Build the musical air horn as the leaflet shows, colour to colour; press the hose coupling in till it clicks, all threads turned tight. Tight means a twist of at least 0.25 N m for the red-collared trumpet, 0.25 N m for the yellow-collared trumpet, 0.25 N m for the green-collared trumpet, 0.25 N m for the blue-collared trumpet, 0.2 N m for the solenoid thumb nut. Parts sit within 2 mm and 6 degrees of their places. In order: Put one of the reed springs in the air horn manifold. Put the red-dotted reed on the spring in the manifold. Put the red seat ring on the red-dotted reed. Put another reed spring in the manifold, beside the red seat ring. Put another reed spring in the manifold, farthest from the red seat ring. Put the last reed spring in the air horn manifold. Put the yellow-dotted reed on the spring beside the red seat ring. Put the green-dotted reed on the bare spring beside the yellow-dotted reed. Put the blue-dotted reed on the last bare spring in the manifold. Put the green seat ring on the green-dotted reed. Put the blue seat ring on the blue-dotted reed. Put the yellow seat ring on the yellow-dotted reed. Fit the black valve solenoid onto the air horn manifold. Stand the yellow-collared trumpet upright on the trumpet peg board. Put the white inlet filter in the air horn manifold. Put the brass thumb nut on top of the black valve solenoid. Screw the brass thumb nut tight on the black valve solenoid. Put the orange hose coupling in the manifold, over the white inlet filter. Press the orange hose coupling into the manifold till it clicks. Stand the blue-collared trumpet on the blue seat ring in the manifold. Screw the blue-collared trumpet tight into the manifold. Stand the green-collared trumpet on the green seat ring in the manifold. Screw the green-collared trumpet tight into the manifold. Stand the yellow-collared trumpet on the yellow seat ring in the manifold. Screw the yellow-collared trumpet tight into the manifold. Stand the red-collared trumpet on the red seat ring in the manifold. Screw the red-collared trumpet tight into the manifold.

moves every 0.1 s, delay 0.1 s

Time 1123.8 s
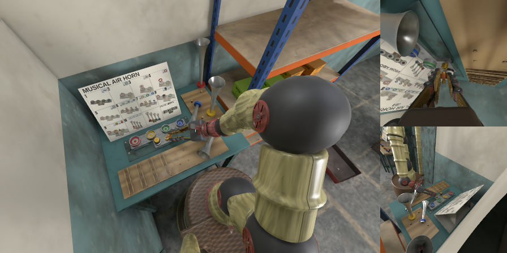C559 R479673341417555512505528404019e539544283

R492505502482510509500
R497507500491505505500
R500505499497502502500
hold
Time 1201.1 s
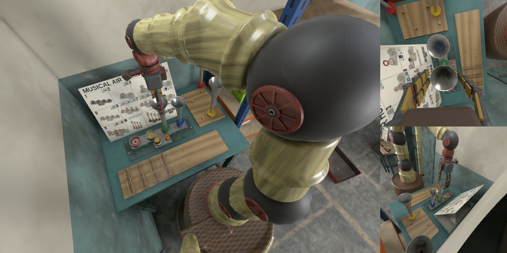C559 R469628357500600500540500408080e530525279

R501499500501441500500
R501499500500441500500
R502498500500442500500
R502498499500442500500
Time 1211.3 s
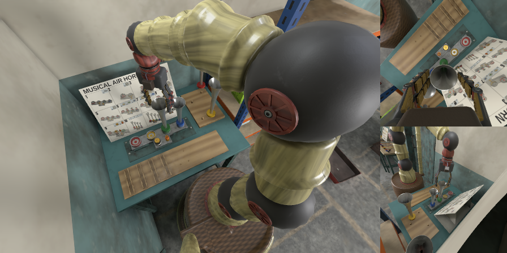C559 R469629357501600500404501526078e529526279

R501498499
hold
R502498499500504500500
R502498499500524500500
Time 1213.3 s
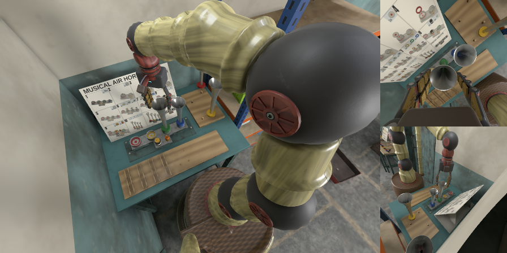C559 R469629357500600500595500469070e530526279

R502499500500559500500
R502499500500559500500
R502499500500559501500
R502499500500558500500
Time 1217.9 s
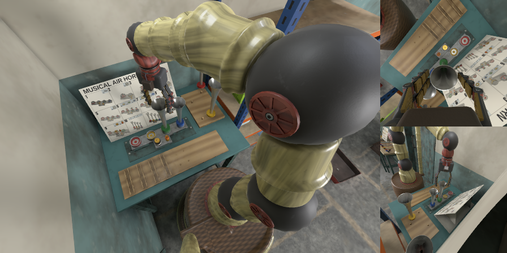C559 R468629357500600500404500527080e530527279

hold
hold
hold
R501498500500500500485
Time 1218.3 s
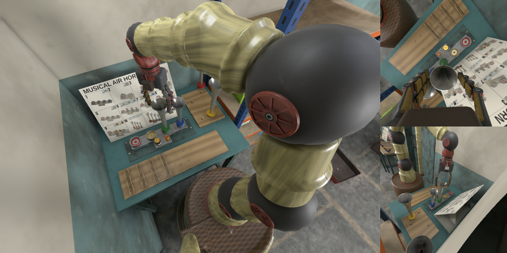C559 R468629356500600500403500526080e530527279

hold
hold
hold
hold
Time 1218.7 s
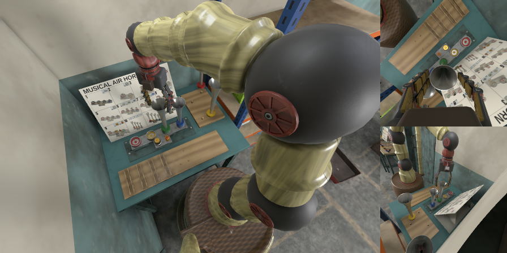C559 R468629357500600500403500526078e530527279

hold
hold
hold
R502499499500512500500
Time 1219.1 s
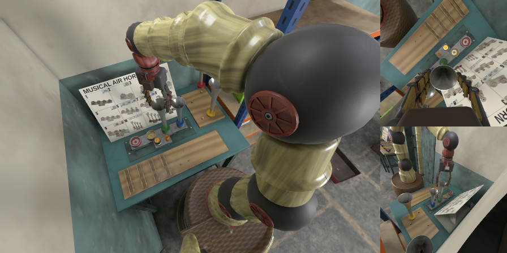C559 R468629357500600500403500526070e530527279

R502499499500535500500
R502499499500552501500
R502499499500558501500
R502499499500558501500
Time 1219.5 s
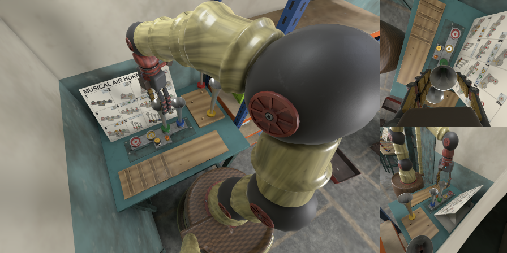C559 R469629356500600500430500571070e530527279

R502499499500558501500
R502499499500559500500
R502499499500559500500
R501499499500558500500
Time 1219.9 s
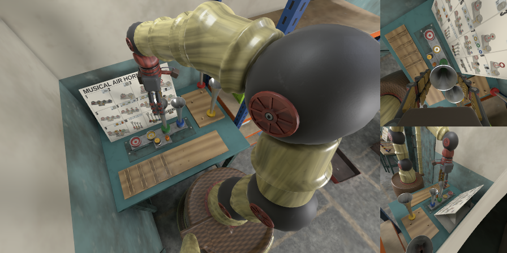C559 R469629356500600500507500600070e530527279

R501499499500558501500
R501499499500558501500
R501499499500558501500
R501499499500559500500
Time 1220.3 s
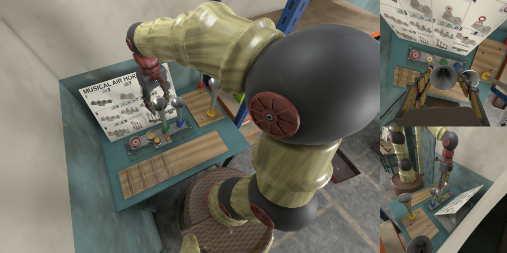C559 R468630357500600500572500569070e530527279

R501499499499559501500
R501499499500558501500
R501499499500558501500
R501499499500558501500
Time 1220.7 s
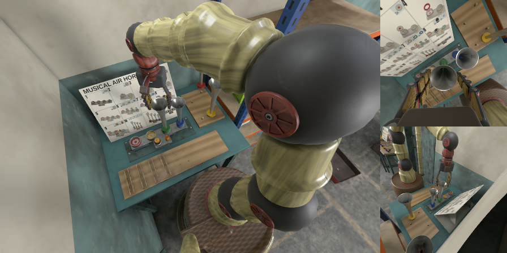C559 R468630356500600500598500481070e530527279

R501499499500559501500
R501499499500559501500
R501499499500558501500
R501499499500549501500
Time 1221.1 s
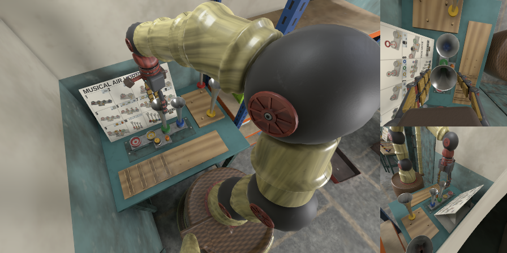C559 R468630356501600500550500414070e529527279

R501499499500534501500
R501499499500520500500
R503499500500512500500
R504499500500508500505
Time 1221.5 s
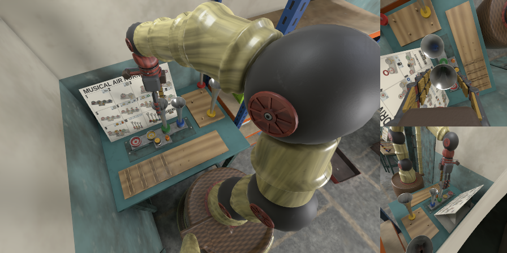C559 R468630356500600500510500400069e530527279

hold
hold
hold
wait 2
R505499500500509500500
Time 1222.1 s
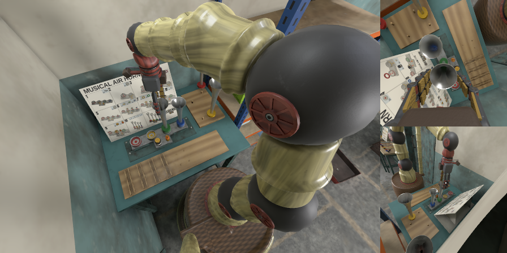C559 R468630357500600500505500400068e531527279

R505499500500515500500
R504499500500512499500
R502498499500506499500
hold
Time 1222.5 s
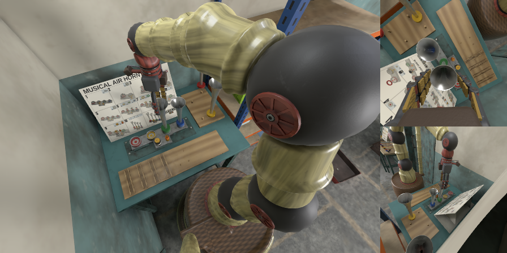C559 R469630357499600500493500400069e530527279

hold
hold
hold
R501498499500502500525
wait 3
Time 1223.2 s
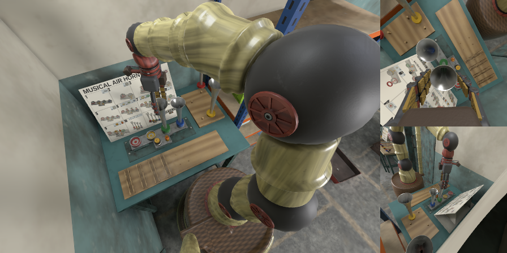C559 R468630356500600500492500400069e530527279

hold
R502499500
hold
hold
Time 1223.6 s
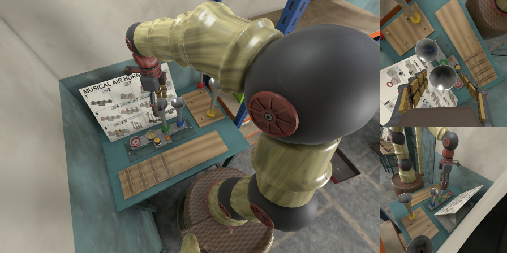C559 R468630356500600500490500400091e530527279

hold
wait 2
R502488500
R504477501500498500500
R514468505500489500500
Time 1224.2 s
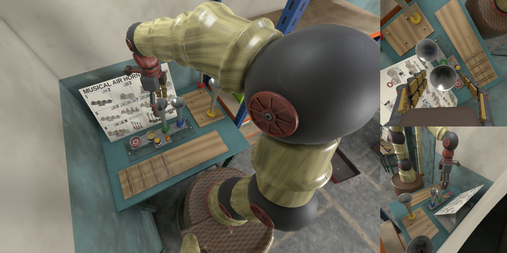C559 R469629356500600500490500400094e530527279

R526468510500480500500
R537476515500472500500
R542487517500468500500
R543494518500467500500
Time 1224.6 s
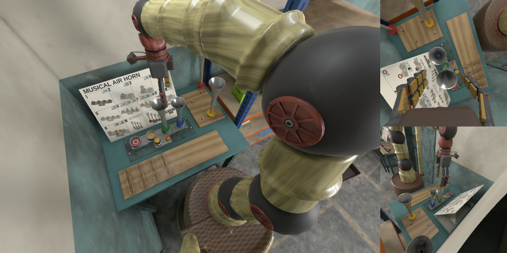C559 R477617361500600500516500401094e534525275

R543495519501467499500
R544495518501467499500
R544495518501466499500
R544495518501466499500
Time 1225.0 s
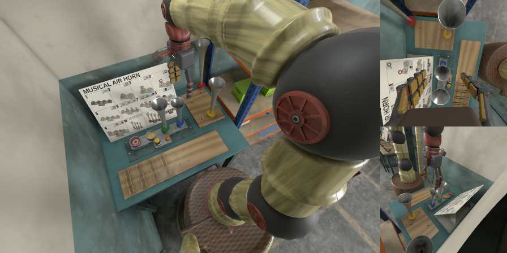C559 R495615368499600500560500420094e536525274

R543496519501466499500
R543496519501467499500
R544496518501467498500
R543497517500467498500
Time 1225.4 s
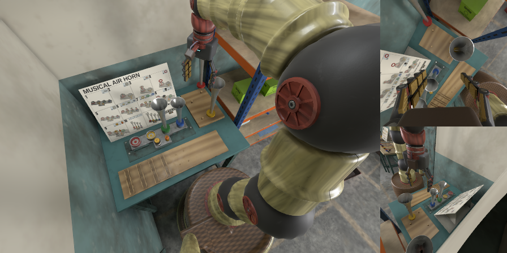C559 R512614376498600500591502458094e537525276

R539498516500469498500
R531501513501476499500
R523504509501483499500
R514508504501490499500
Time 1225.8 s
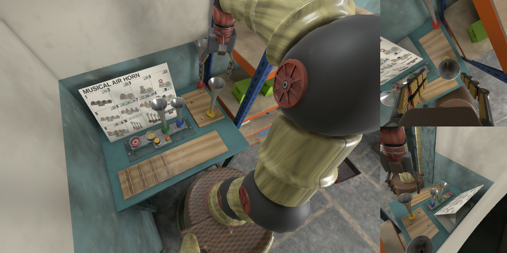C559 R527613383499600500600501499094e538526281

R506510502500495499500
R502507500
hold
hold
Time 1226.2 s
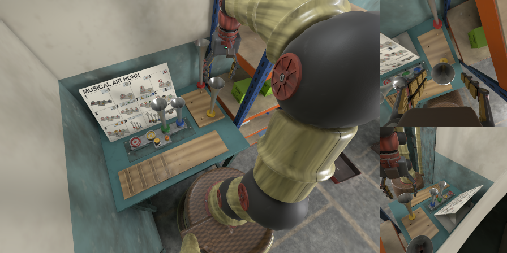C559 R531617384499600499600501509094e538526283

R500498498
hold
R500499499
hold
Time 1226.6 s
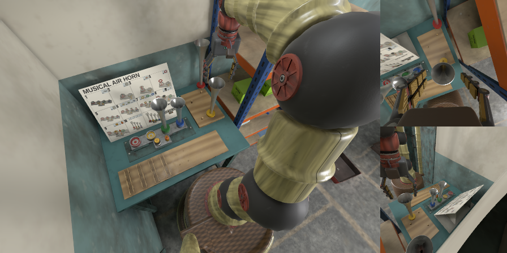C559 R531617384500600500600500509094e538526283

hold
hold
R500498498
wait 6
R500505497
